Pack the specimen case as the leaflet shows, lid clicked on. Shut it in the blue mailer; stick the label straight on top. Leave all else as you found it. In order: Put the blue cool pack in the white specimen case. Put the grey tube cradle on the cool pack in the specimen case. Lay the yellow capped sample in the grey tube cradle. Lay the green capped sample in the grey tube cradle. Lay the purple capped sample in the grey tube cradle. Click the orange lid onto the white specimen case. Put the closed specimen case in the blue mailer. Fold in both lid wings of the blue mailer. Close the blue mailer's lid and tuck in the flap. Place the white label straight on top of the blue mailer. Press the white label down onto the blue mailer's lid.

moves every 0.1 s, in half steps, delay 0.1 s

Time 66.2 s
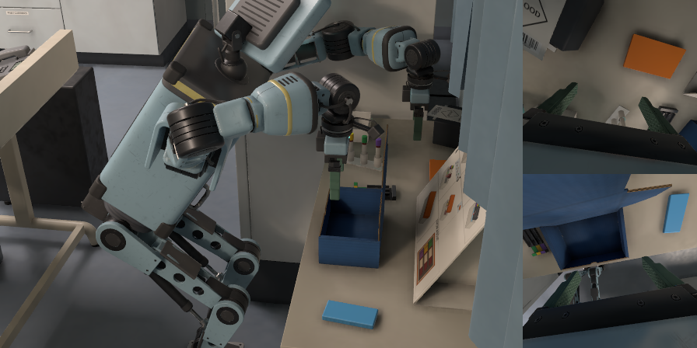C531 R534726613499600501484501401110e462675585 L598749720500600500485500401110e550706779

hold
E491498
E469493
E437485
E404477
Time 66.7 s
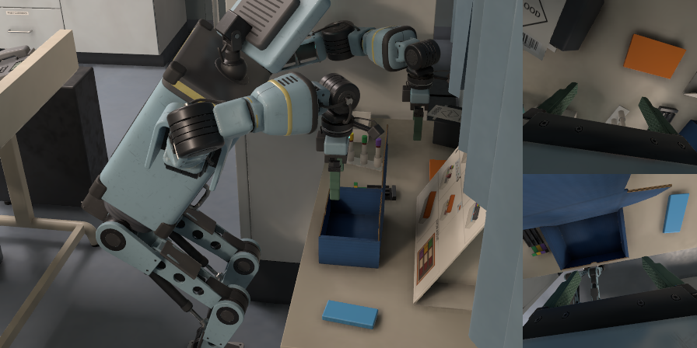C531 R534726613499600501484501401110e462675585 L598749720500600500485500401110e550706779

E377471
E361467
E356466
E364468
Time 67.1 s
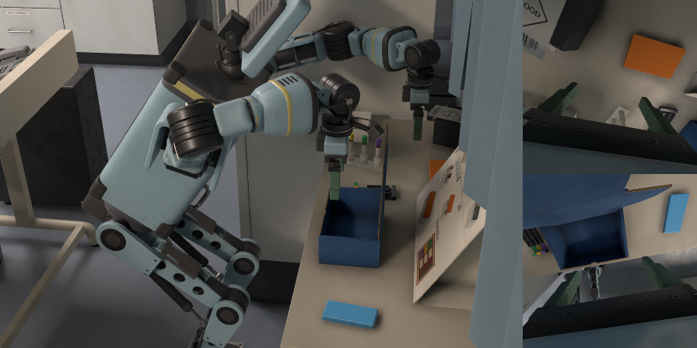C531 R534726613499600501484501401110e462675585 L598749720500600500485500401110e550706779

E384473
E415480
E450488
hold
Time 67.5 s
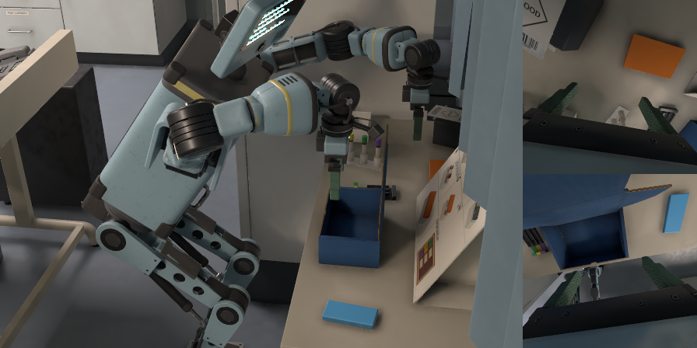C531 R534726613499600501484501401110e462675585 L598749720500600500485500401110e550706779

hold
hold
hold
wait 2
L474490484506520501460
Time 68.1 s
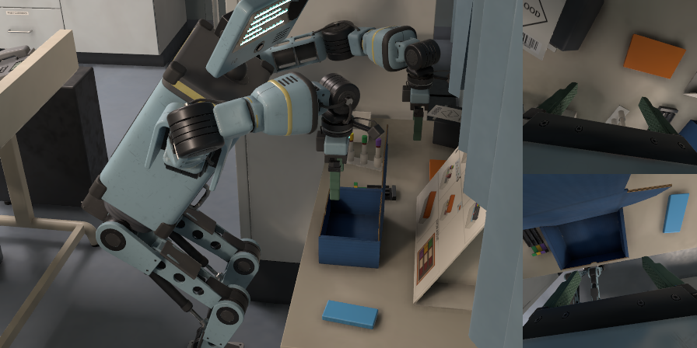C531 R534726613499600501484501401110e462675585 L598749720500600500485500401110e550706779

L443482467513542501460
L418478455514560502460
L403480455511570505474
L397486460507574507500e496486491
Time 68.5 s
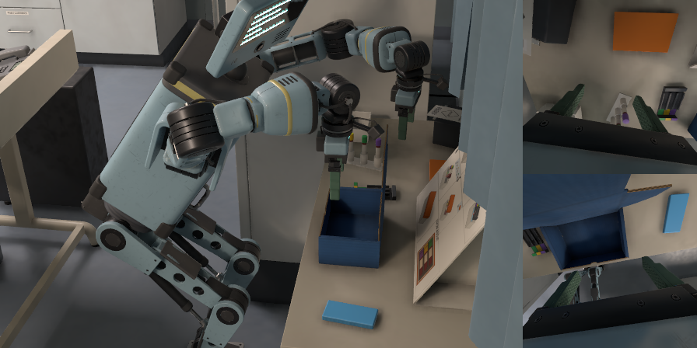C531 R534726613499600501484501401110e462675585 L585745712501600508452507413073e549703775

L393492462503574508500e495484493
L392494463499574508500e495484496
L391494466494576509500e493478497
L390496465491576508500e495484496
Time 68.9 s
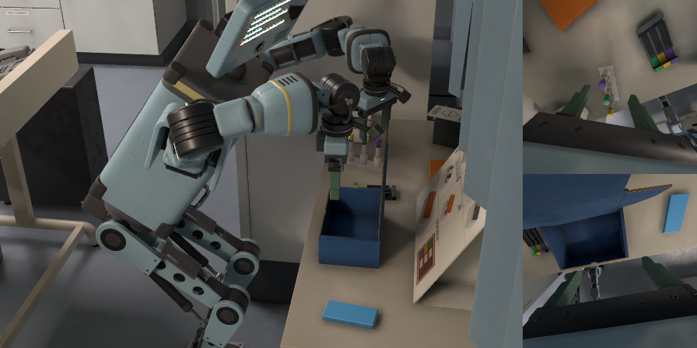C531 R534726613499600501484501401110e462675585 L561744704501600509412505453068e548699774

L393498465490572507500
L408500469489562505500
L431500475491548504500
L464500486494526502500
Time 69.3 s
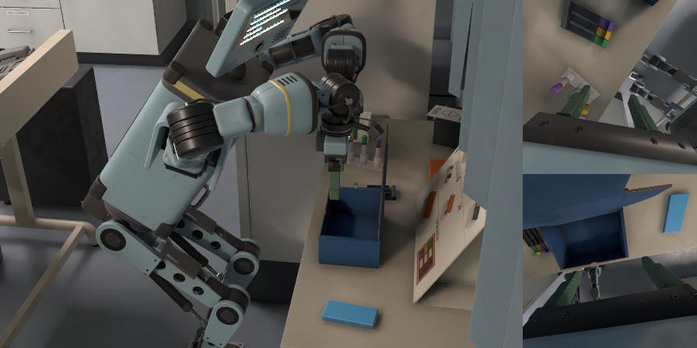C531 R534726613499600501484501401110e462675585 L540743697500600501400500501068e548699771

hold
L500500500
hold
hold
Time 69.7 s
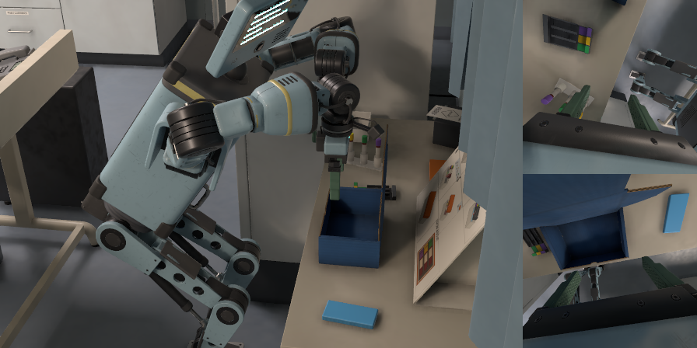C531 R534726613499600501484501401110e462675585 L537743696500600500400500509068e548700771

R500496500 L500496500
R500484500e497484502 L500486500e503508493
R498470501e495464506 L499470498e505510489
R498458501e494452509 L497458500e502502489
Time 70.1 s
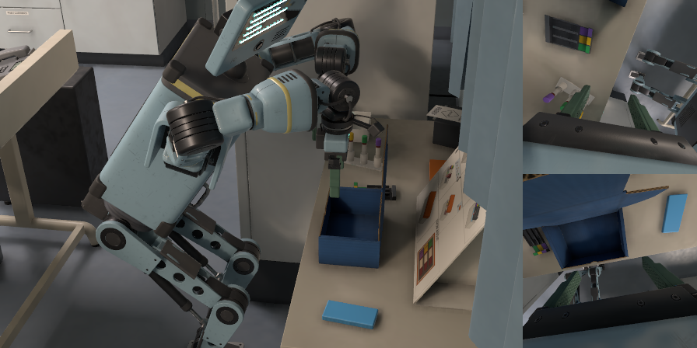C531 R534722613500600501484501401110e462671586 L537739696500600500400500508068e549701770

R500448500e494452509 L500448500502500499500e499492488
R500448500499500498500e496454508 L501450502e498484490
R500456500e496456505 L500458500e497480495
R500458500e496456505 L500460500e497478495
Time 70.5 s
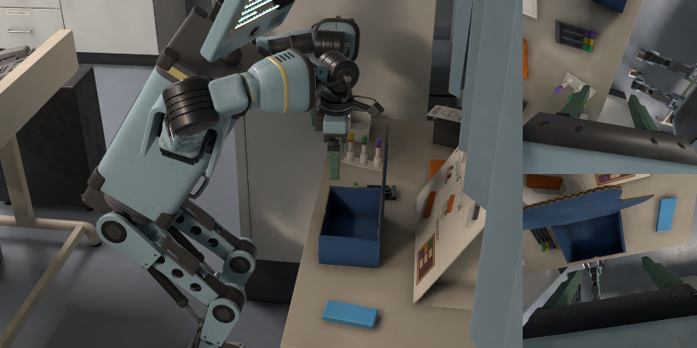C531 R534711613500600500484500401110e461660588 L537729696500600500400500508068e548697768

R500460500e499456506 L500460500e497476495
R500460500e499456506 L500458500e495474496
R500458500e499456506 L500456500e497474495
R500460500e499456506 L502458499e495476493
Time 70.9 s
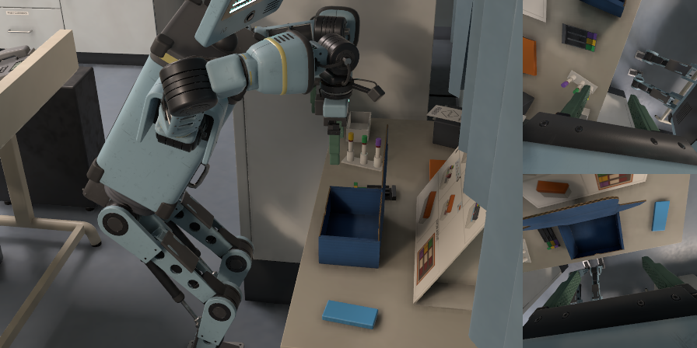C531 R534702613500600500484500401110e460651589 L537719696500600500400500508068e547692767

R500462500e499456506 L500462497e495480493
R502470499e501460502 L500472500500502500500e495484496
R502484499501500502500e503470500 L500486500e496496498
R503498500 Le499508498
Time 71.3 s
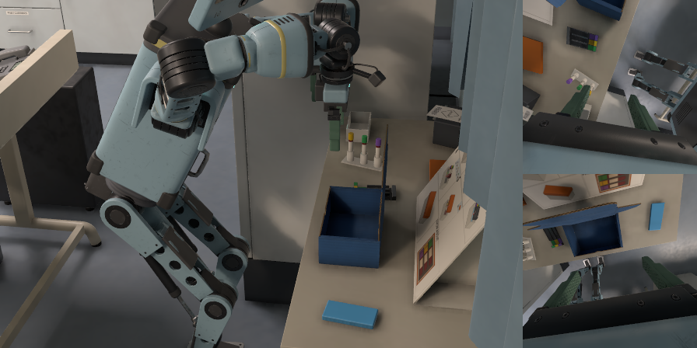C531 R534696613500600500484500401110e460642590 L537713696500600500400500509068e546688766

hold
hold
hold
L500498500
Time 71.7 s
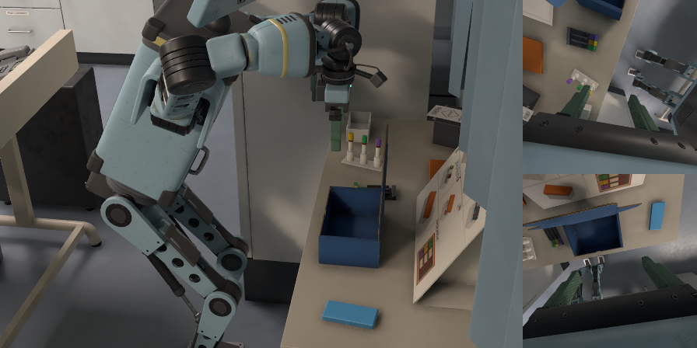C531 R534696613499600501484501401110e461642590 L537713696500600500400500509068e546690765

hold
B501497499
B501493497
B502489495
B503485494
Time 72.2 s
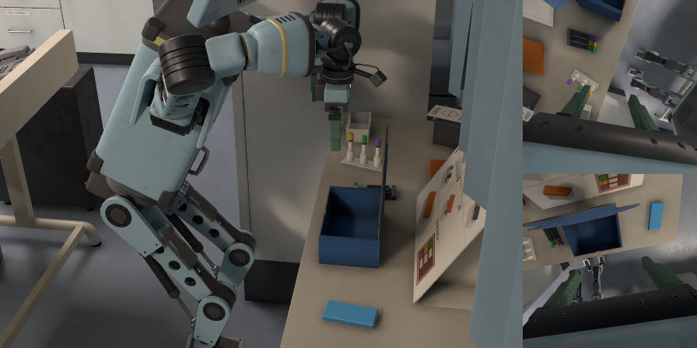C531 R534696611499600500483500401110e460642587 L537713694500600500400500509068e547689762

B503482492
B504479491
R499500498 B505475490
B505472488
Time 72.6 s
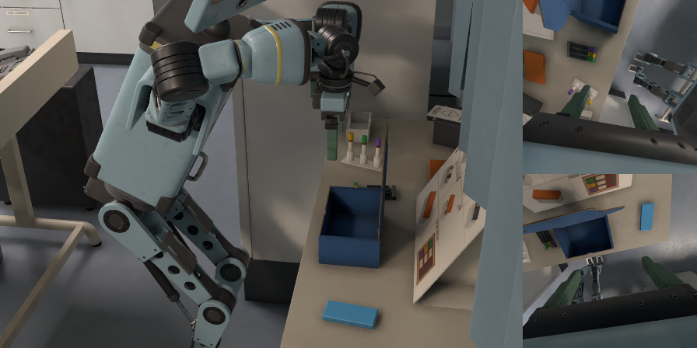C531 R531696600500600501481500402110e456642577 L536713683500600500401500512068e548689749

B505470487
B506468486
B506466486
B506465485
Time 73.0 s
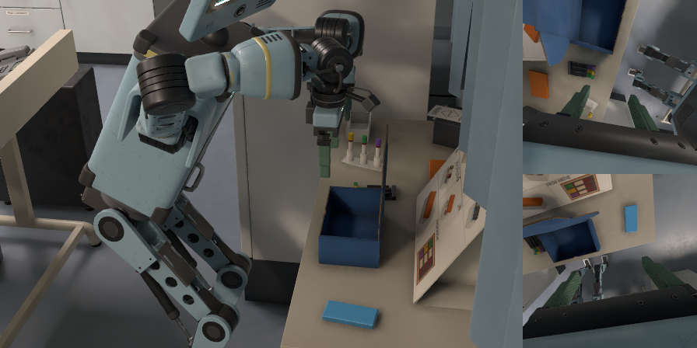C531 R526696582500600501477500403110e451642562 L535713665500600500401500516068e549689730

B506463484
B507462484
B507462484
B507462484
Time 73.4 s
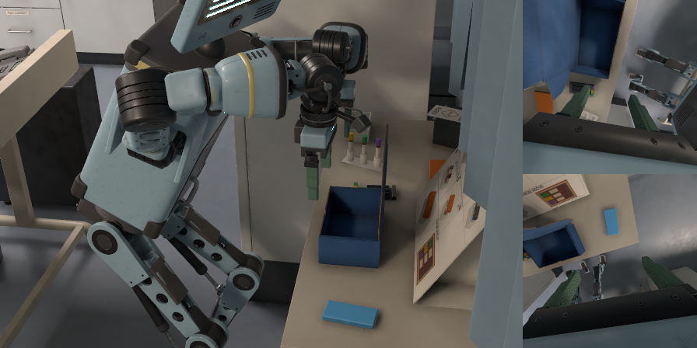C531 R520696561500600501472501404110e443642545 L533713643500600500402500521068e550689708

B507462484
B506462484
B506464484
B506465485
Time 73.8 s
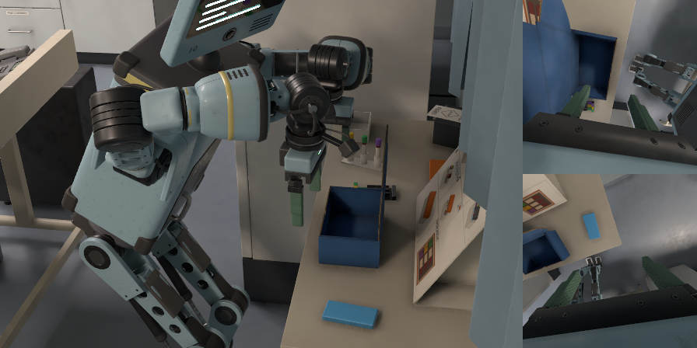C531 R512696540500600501468501405110e435642528 L529713622500600500403500525068e550689686

B506467486
B506469487
B505472488
B505474489
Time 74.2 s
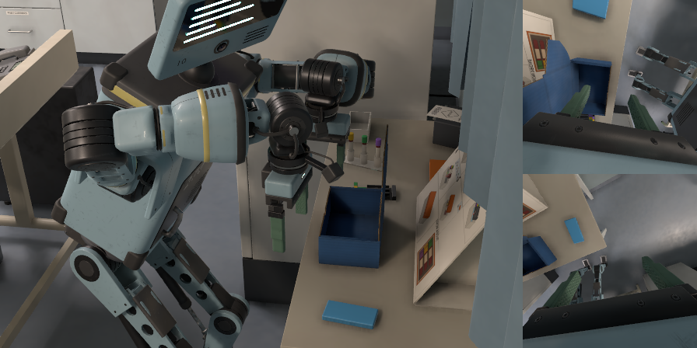C531 R505696523500600501464501407110e427642514 L525713603500600500404500530068e549689667

B504477490
B503481491
B503484493
B503488495
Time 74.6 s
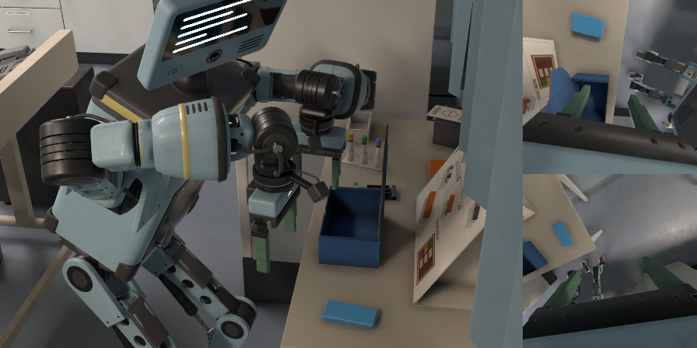C531 R499696511500600501461501408110e422642505 L522713591500600500405500532068e547689655

B502491497
B501495498
hold
hold
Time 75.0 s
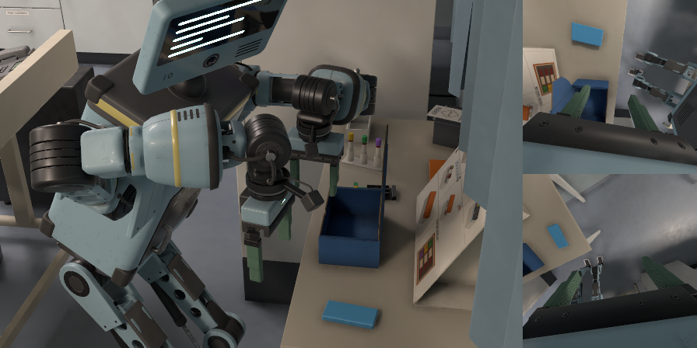C531 R498696507500600501460501408110e421642503 L521713587500600500406500533068e547689652

hold
hold
hold
hold
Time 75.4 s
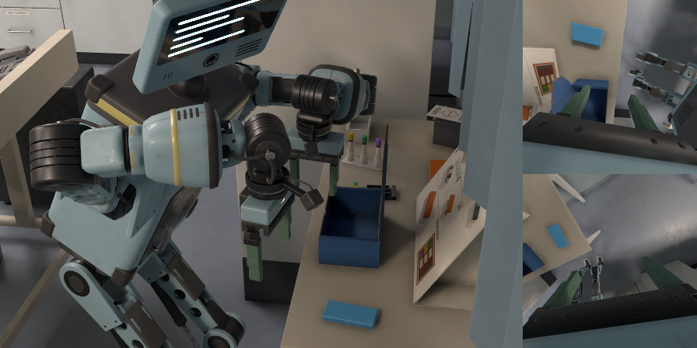C531 R498696507500600501460501408110e421642503 L521713587500600500406500533068e547689652

hold
E501500
E513504
E538511
E571521
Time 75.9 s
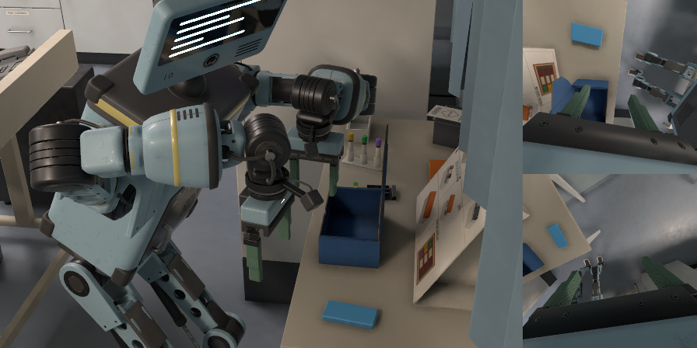C531 R498696507500600501460501408110e421642503 L521713587500600500406500533068e547689652

E603530
E627537
E639540
E638539
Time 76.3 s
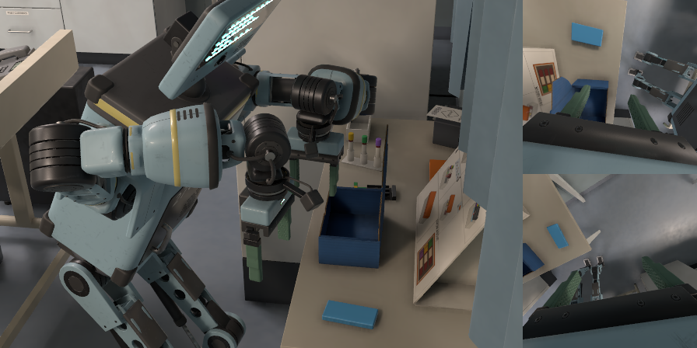C531 R498696507500600501460501408110e421642503 L521713587500600500406500533068e547689652

E622535
E594527
E558517
hold
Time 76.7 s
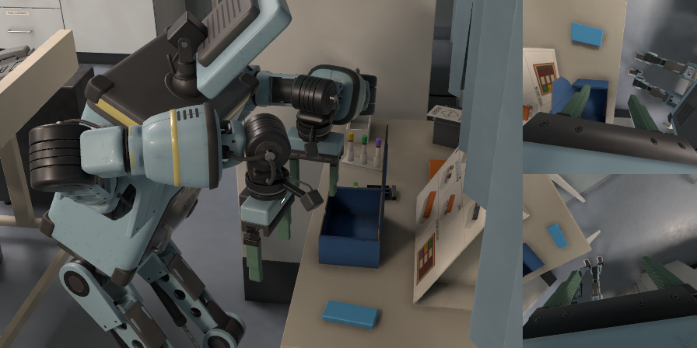C531 R498696507500600501460501408110e421642503 L521713587500600500406500533068e547689652

hold
hold
hold
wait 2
R503508464 L501526482502524500500e497486495
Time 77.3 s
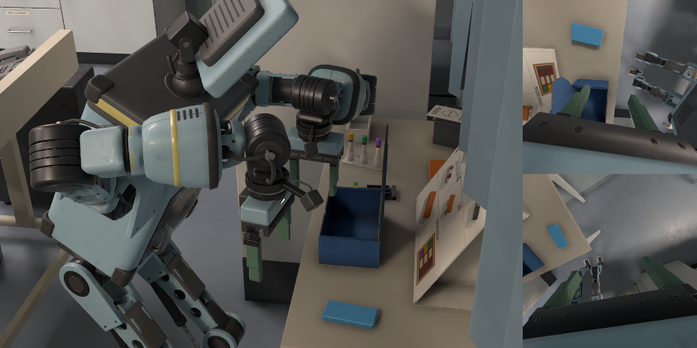C531 R498696507500600501460501408110e421642503 L521713587500600500406500533068e547689652

R505516428 L503554464504550501500e494474491
R506520416 L506574448504566503500e489472482
R504516425 L509584441504576503500e483482468
R502508456 L511588441502580502500e483518460
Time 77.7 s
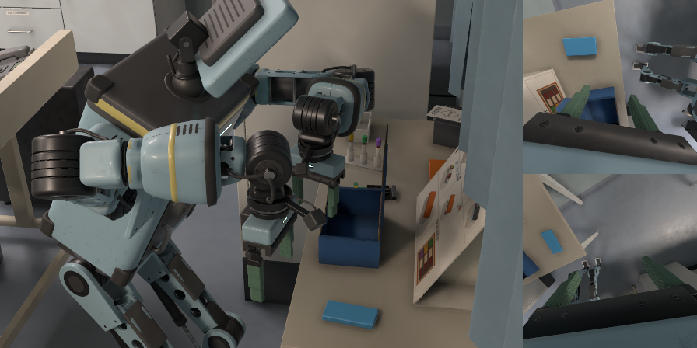C531 R498699493499600501460501408110e422646500 L522726578500600503425498567068e545685648

L509588443498582502500e483542458
L508586449495582503500e485548463
L509580453495582503500
L510578459496582501500
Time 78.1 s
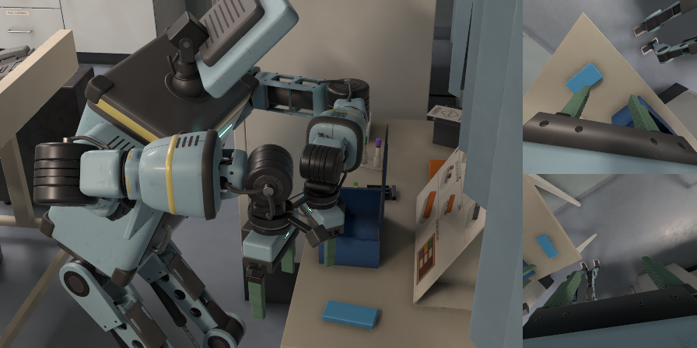C531 R499700490500600501460501408110e422647499 L524744567500600503478498597068e541694639

L513574464496578501500
L511572474496558501500
L507564485498536502500
L503538492498518500500
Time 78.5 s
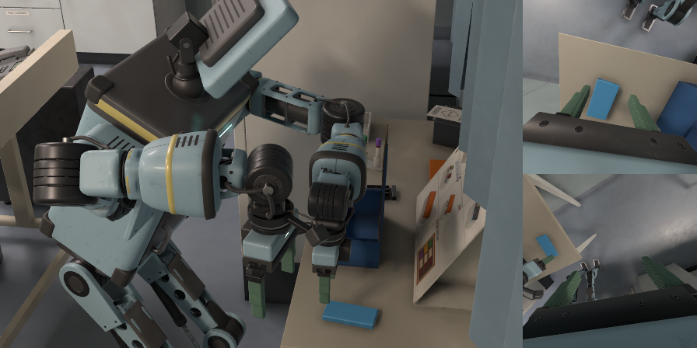C531 R499700490500600501460500408110e422647499 L526761560500600501527499596068e538703635

hold
hold
hold
hold
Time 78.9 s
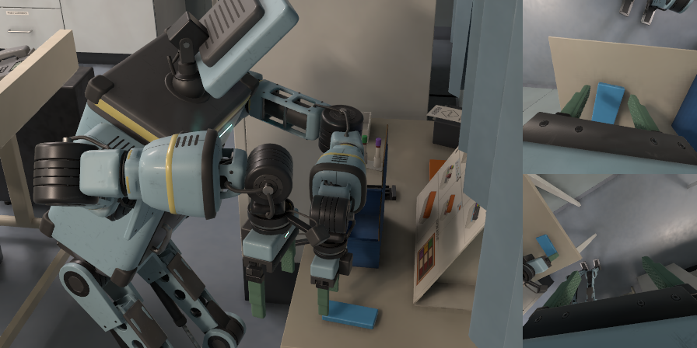C531 R499700490500600501460501408110e422647499 L527764559500600500532500595068e538704635

L502516500
L504532503
L504536503
L502528500
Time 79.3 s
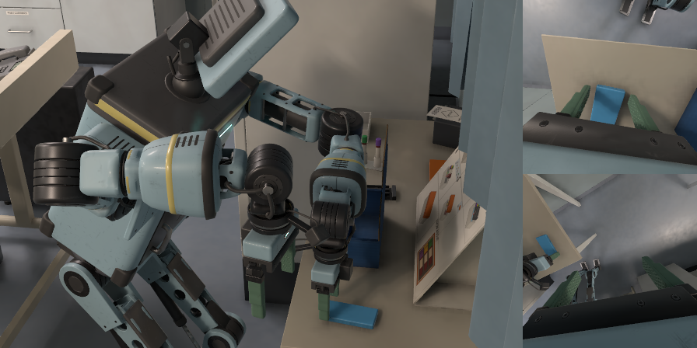C531 R499700490500600501460501408110e422647499 L527769560500600500532500595068e538707636

L500518500
hold
hold
L500498500500500500481
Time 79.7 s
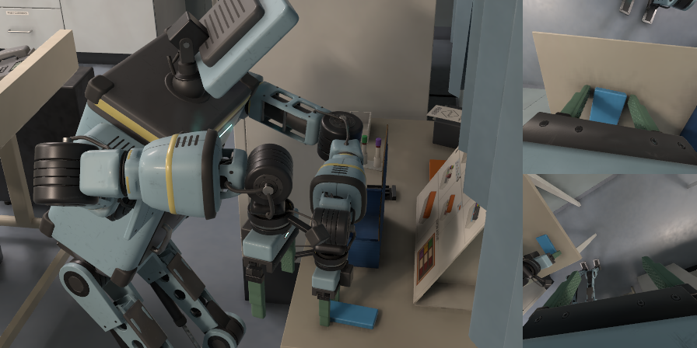C531 R499700490500600501460501408110e422647499 L527771560500600500532500595068e537709636

hold
hold
hold
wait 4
L496466509500496498500
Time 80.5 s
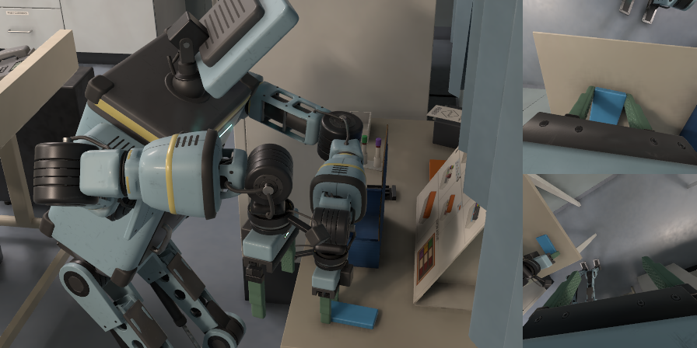C531 R499700490500600501460501408110e422647499 L527771560500600500532500595053e537708636

L490432523503492496500
L480416551505482495500
L472418576508470491500
L477424593508460489500
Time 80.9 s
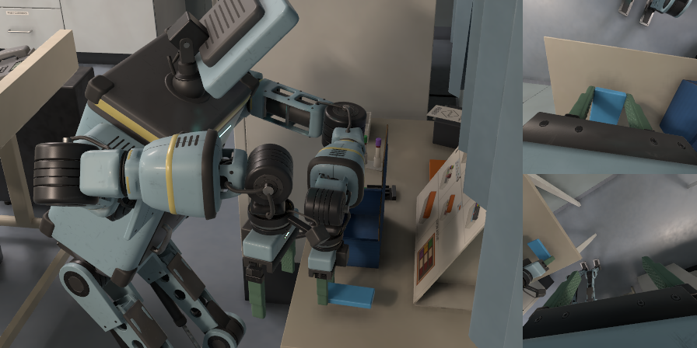C531 R499700490500600501460501408110e422647499 L524757567503600502522497598053e542700642

L485434603506450487500e531454563
L504446611505440487500e531460573
L519454615501434486500e530448589
L533464616498428487500e526442602
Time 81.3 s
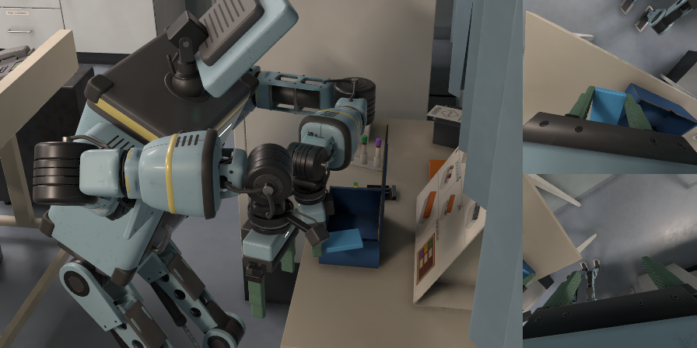C531 R499700490500600501460501408110e422647499 L523743590511599508482495598053e549690659

L542468616494424487500e518454609
L546474614492422486500e513476616
L548478613490422486500e504486619
L550478613491424484500e495486623
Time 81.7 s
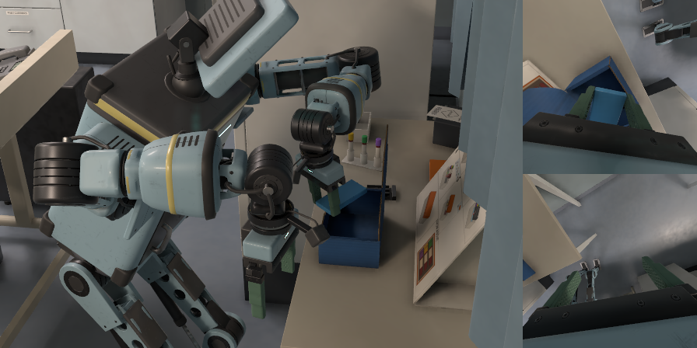C531 R499700490500600501460501408110e422647499 L532737615516598509432504573053e552683684

L550478613489424484500e485490623
L550476613487422483500e475496625
L550478613486422485500e464502628
L551476611485424483500e453500621
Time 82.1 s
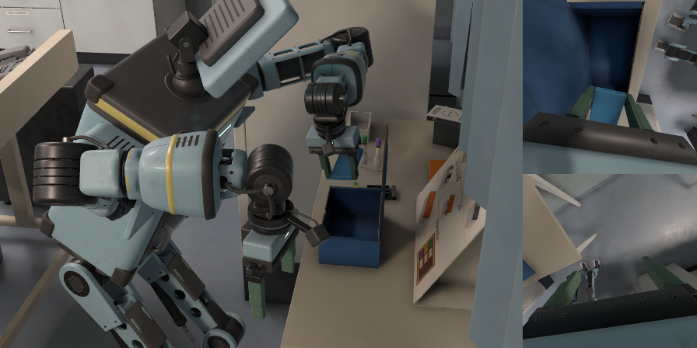C531 R499700490500600501460501408110e422647499 L542732640522597511404519522053e547682712

L549476611485424483500
L549474609481424480500
L549474609479426480500
L549476611479426480500
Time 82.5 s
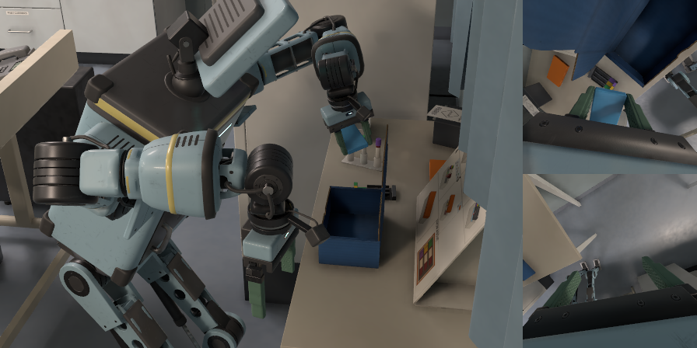C531 R499700490500600501460501408110e422647499 L553726664529595512412531464053e533685737

L548478613479424480500
L546486612477422481500
L542496614479422484500
L540506615481422484500
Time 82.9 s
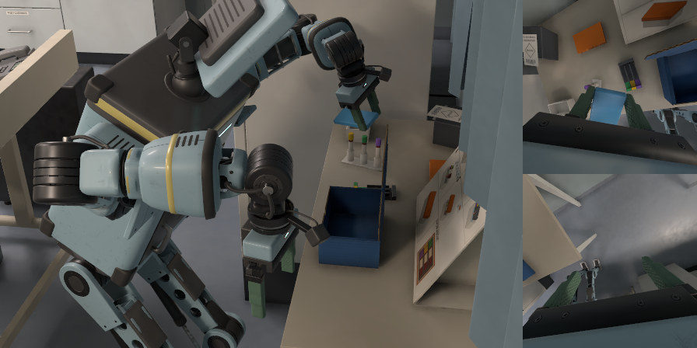C531 R499700490500600501460501408110e422647499 L564723689534593514453530417053e516691753

L537516617482422487500
L533524618484422489500
L531530618486422489500
L529534615488422488500e458514521
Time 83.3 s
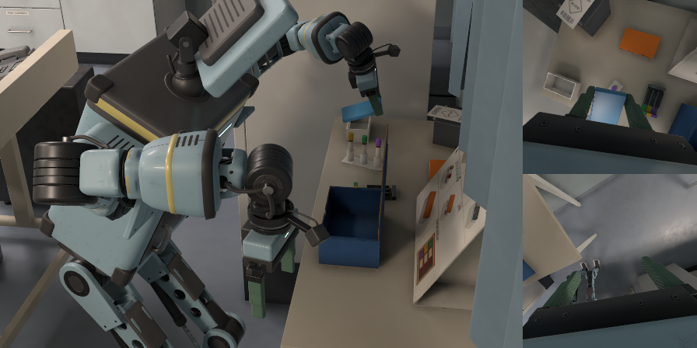C531 R499700490500600501460501408110e422647499 L571727715533592522511519402053e502695760

L527536615488422486500e467514514
L527536615491422484500e473510511
L527534615491422482500e482504507
L530536613491424480500e493504505
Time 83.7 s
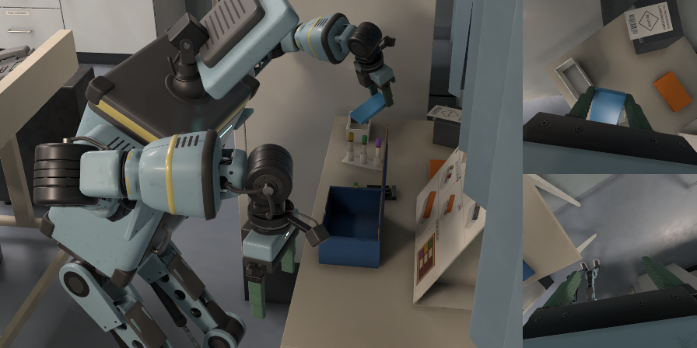C531 R499700490500600501460501408110e422647499 L577734741527591532566506425053e496697762

L528536611493426480500e500502502
L525532596497436481500e506500501
L519524573499452484500e508500499
L511512539499474492500e507500497
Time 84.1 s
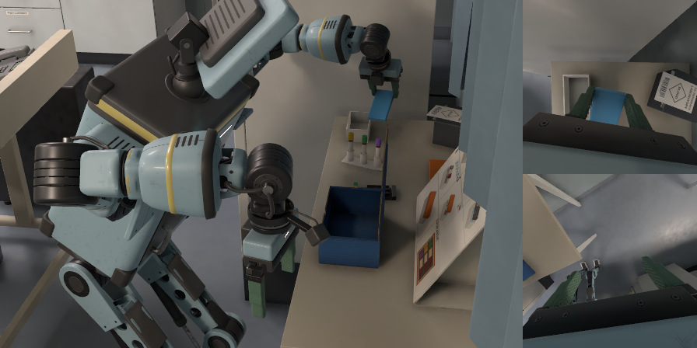C531 R499700490500600501460501408110e422647499 L582742764521589541594492468053e497697762

Le504500499
hold
hold
hold
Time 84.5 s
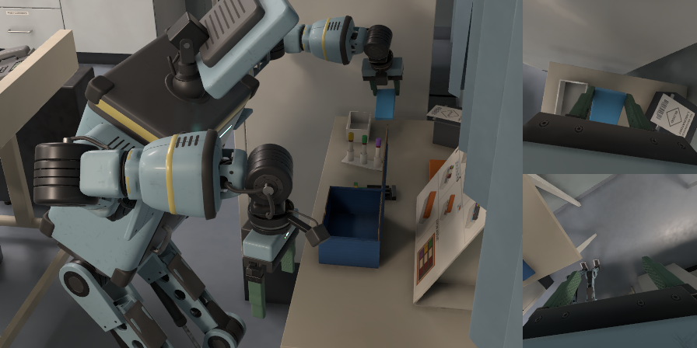C531 R499700490500600501460501408110e422647499 L583743767520589542596490475053e497697762

hold
L479504504
L456508508
L441508513498498498500e442512518
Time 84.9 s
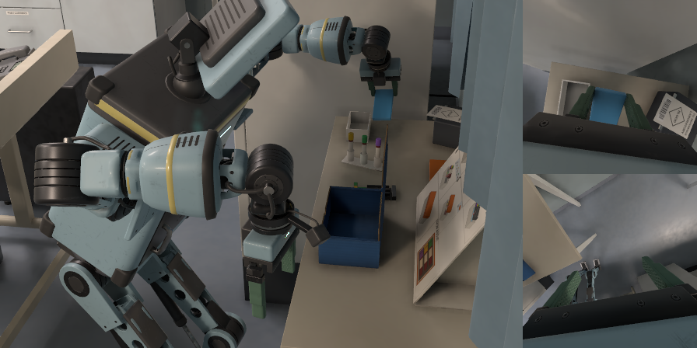C531 R499700490500600501460501408110e422647499 L579744768520589542596490475053e493697763

L439508513e438512515
L445510512500498500500e447508511
L456510508e456508508
L473514503
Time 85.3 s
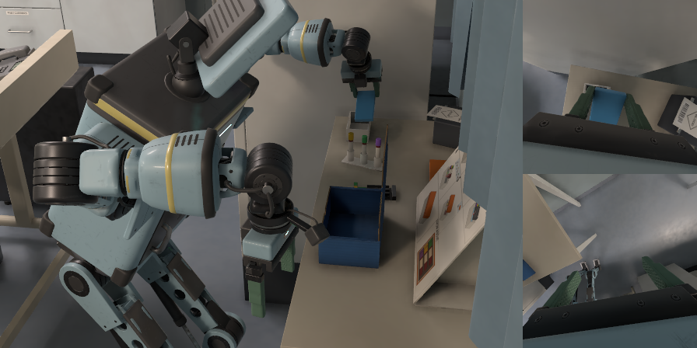C531 R499700490500600501460501408110e422647499 L567746770521588542596489476053e481700766

L490516500
L498518498
L498518498
L494516497499498504500
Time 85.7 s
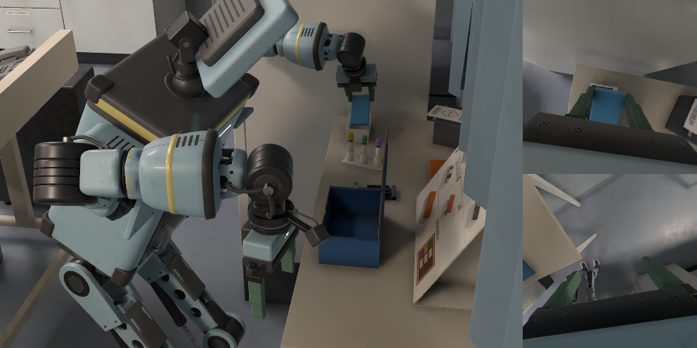C531 R499700490500600501460501408110e422647499 L565749770520588542597489476053e479700766

L492512499501496506500
L494510499502496509500
L498510498502496511500
L500508498502494511500
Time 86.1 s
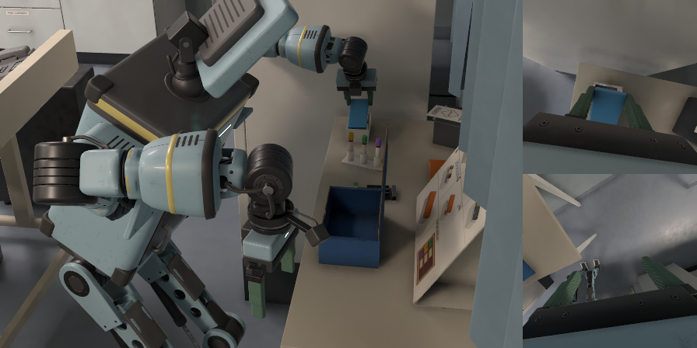C531 R499700490500600501460501408110e422647499 L564752770514589544598495479053e482699765

L500510498501494508500
L500516498501496506500
L500522498
L501526496
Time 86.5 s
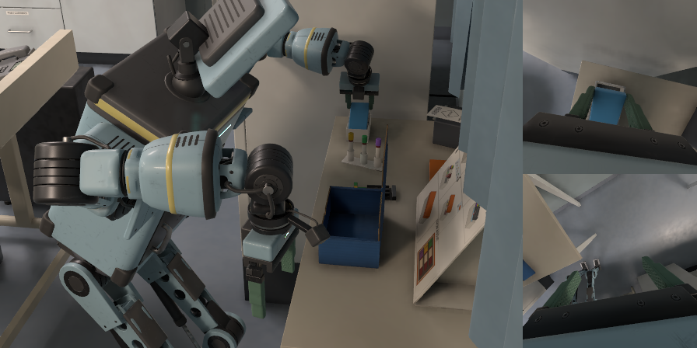C531 R499700490500600501460501408110e422647499 L564755769508589545598500482053e486698765

L500524498
L500514498
L500504498498500500511
hold
